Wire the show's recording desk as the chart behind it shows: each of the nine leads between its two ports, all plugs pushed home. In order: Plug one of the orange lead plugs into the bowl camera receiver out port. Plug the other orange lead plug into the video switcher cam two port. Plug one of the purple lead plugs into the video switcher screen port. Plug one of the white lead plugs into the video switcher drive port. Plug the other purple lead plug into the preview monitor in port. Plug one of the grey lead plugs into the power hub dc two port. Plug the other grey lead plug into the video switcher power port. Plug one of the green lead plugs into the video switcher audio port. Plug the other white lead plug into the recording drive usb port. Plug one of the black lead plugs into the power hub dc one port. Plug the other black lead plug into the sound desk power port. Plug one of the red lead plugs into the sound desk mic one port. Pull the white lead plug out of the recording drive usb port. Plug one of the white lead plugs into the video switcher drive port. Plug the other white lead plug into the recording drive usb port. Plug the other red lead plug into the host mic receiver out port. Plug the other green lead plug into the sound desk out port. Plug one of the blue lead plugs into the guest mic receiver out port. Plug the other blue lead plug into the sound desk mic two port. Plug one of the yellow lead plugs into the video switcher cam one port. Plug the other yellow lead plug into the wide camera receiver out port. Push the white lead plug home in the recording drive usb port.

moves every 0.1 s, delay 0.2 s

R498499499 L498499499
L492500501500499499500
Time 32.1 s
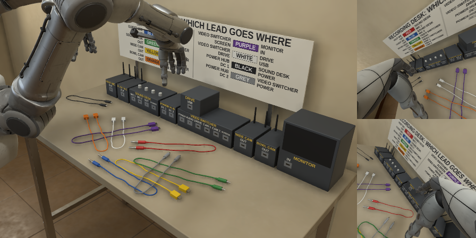C527 R493604535500600500535500594103t509490633i525612635m507613635r489613631e451527436 L409601588500600500465500406104t509510633i525388635m506387635r489387631e318559592

L483502503500498499500
L470505507499497498500
L458508510499496497500
L449510513499494497500
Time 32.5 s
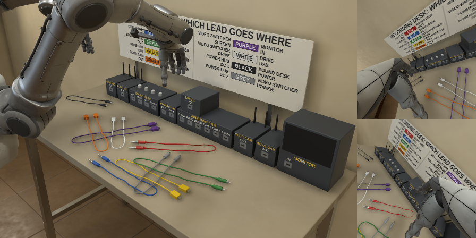C527 R493604535500600500535500594103t509490633i525612635m507613635r489613631e451527436 L404603590501600500468500405104t509510633i525388635m506387635r489387631e312560594

L445510514499494497500
L444510514499494497500
L445510513499494496500
L445510513499493496500
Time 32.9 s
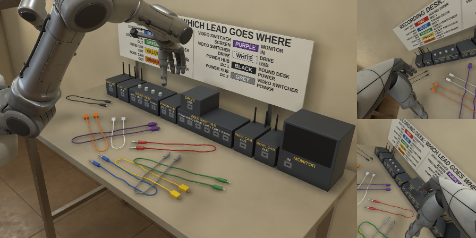C527 R493604535500600500535500594103t509490633i525612635m507613635r489613631e451527436 L382607596507600499475501403104t509510633i525388635m506387635r489387631e290564598

L444510514499493497500
L445510514499493496500
L445511513499492496500
L445511513499492496500
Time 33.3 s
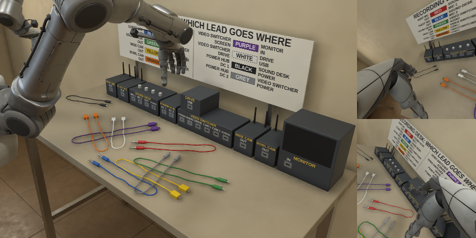C527 R493604535500600500535500594103t509490633i525612635m507613635r489613631e451527436 L360612602514599499485501401104t509510633i525388635m506387635r489387631e264569596

L444510513500491495500
L444511513500491495500
L445511513500491495500
L445511513500491494500
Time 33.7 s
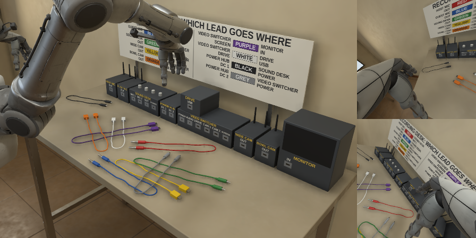C527 R493604535500600500535500594103t509490633i525612635m507613635r489613631e451527436 L338616607521598501498502400104t509510633i525388635m506387635r489387631e239574585

L445511513501490494500
L445510513501490494500
R500499499 L445510513501490494500
L445511513500490494500
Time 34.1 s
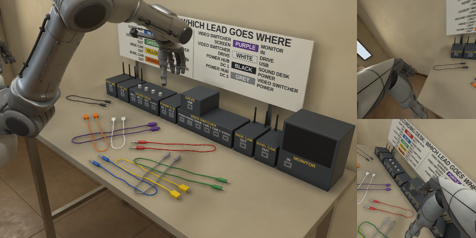C527 R492604535500600500535500594103t509490633i525612635m507613635r489613631e451527436 L315621613529596505511502401104t509510633i525388635m506387635r489387631e218575566

L446511512500490494500
L450509512501491495500
L456508510501492496500
L465507508501494496500
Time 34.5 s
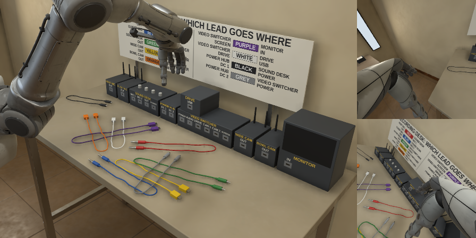C527 R492604535500600500535500594103t509490633i525612635m507613635r489613631e451527436 L294626619536593510525501403104t509510633i525388635m506387635r489387631e207570544

L473505505501495497500
L481503503501496498500
L487502502
L492501501500499499500
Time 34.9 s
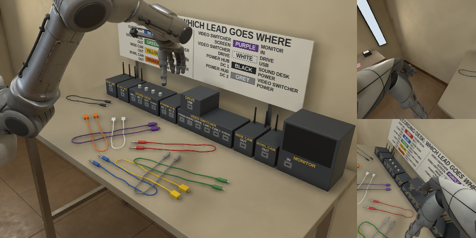C527 R492604535500600500535500594103t509490633i525612635m507613635r489613631e451527436 L282628622540591514532500405104t509510633i525388635m506387635r489387631e205567534

L495500500
L497500500500499500500
hold
hold
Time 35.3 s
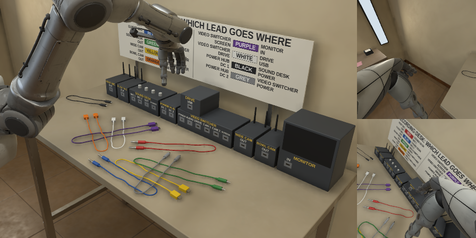C527 R492604535500600500535500594103t509490633i525612635m507613635r489613631e451527436 L279629623540591514533500406104t509510633i525388635m506387635r489387631e205566533

hold
hold
L500499498
L500498497
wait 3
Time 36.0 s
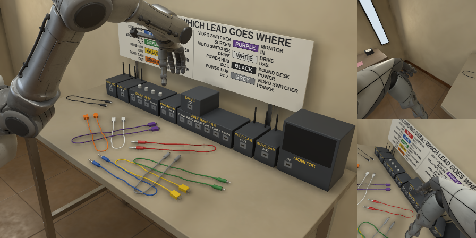C527 R492604535500600500535500594103t509490633i525612635m507613635r489613631e451527436 L279629623540591514533500406104t509510633i525388635m506387635r489387631e205566533

hold
Ri498500500m499491500r500498500
Ri496500500m498468493r499474500
Ri493500500m499444471r499442481
Ri494500499m501449453r500437454
Rm502470455r501462446
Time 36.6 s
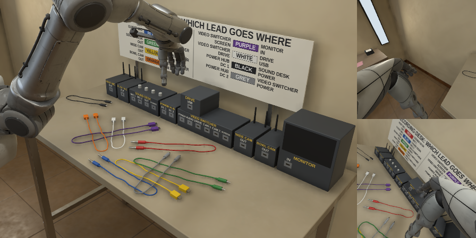C527 R492604535500600500535500594088t509490633i521612635m504577626r487582629e451527436 L279629622540591514533500406104t509510633i525388635m506387635r489387631e205566533

Ri498502499r502488464
Rm500498490
Rr501500493
B500500499
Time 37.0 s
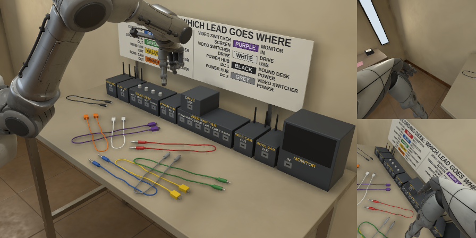C527 R492604535500600500535500594072t509490633i516609635m506547581r489543576e451527436 L279629622540591514533500406104t509510633i525388635m506387635r489387631e205566533

B500499490
B501497474
B502495457
B503494444
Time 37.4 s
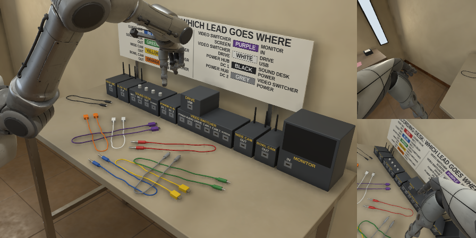C527 R495604530500600500538500593072t509490633i516610635m506547580r490544571e450527433 L284629624541590513530500405104t509510633i525388635m506387635r489387631e208566537

B503492435
B503492430
B503492429
B502493434
